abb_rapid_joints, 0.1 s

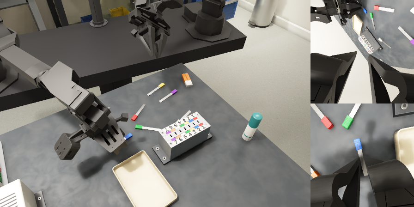R joints 34 53 43 16 79 105, 522 -98 12, -8 27 -96, 96 28 0, 7. L joints 68 12 103 -74 50 147, 385 70 167, 87 -17 -46, -19 75 -64, 24. Camera 878 -126 534, -63 25 -74, 37 93 -1
T_ROB_R: MoveAbsJ [33.6,53.1,43.5,15.7,79.0,104.6], vmax, fine, tool0;
T_ROB_R: g_MoveTo 6.8;
T_ROB_L: MoveAbsJ [67.9,12.4,102.9,-74.0,50.3,147.1], vmax, fine, tool0;
T_ROB_L: g_MoveTo 24.1;

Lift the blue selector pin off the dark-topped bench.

T_ROB_R: MoveAbsJ [33.6,53.0,40.4,16.7,82.9,105.7], vmax, fine, tool0;
T_ROB_R: g_MoveTo 0.0;
T_ROB_L: MoveAbsJ [67.4,12.7,102.7,-74.7,49.6,147.4], vmax, fine, tool0;
